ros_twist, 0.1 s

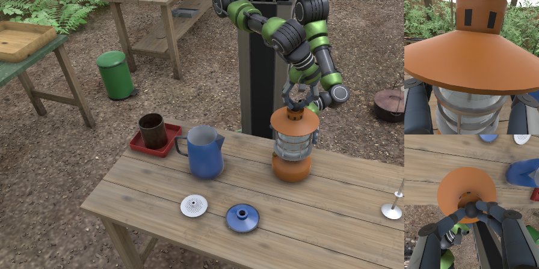R 500 242 304, 0 -14 -99, 13 -98 14, 17, tips 0 -18 144, 12 16 146, -12 16 146. L 498 241 184, 97 -21 -9, -21 -98 0, 126, tips 0 75 145, 12 -74 146, -12 -74 147. Base. Camera 1415 343 1002, -67 -33 -66, -35 93 -11

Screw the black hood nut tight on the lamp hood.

right_twist: {linear: {x: 0.005, y: 0.000, z: 0.011}, angular: {x: -0.02, y: -0.06, z: -1.35}}
right_gripper: {position: 0.002}
right_thumb: {thumb_x: 0.000, thumb_y: 0.000, thumb_z: 0.000}
right_index: {index_x: 0.000, index_y: 0.000, index_z: 0.000}
right_middle: {middle_x: 0.000, middle_y: 0.000, middle_z: 0.000}
left_twist: {linear: {x: 0.000, y: 0.000, z: 0.000}, angular: {x: 0.00, y: 0.00, z: 0.00}}
left_gripper: {position: 0.126}
left_thumb: {thumb_x: 0.000, thumb_y: 0.000, thumb_z: 0.000}
left_index: {index_x: 0.000, index_y: 0.000, index_z: 0.000}
left_middle: {middle_x: 0.000, middle_y: 0.000, middle_z: 0.000}
cmd_vel: {linear: {x: 0.000, y: 0.000}, angular: {z: 0.00}}
